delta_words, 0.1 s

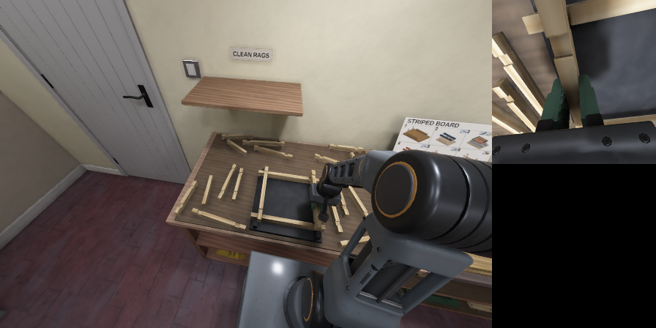R 281 592 316, 0 100 -1, -98 0 19, 15. Base. Camera 1506, 0 74 67, 100 0 0

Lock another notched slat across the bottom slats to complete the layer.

R right 1 down 13 tipaway 0 close 15 B500500500
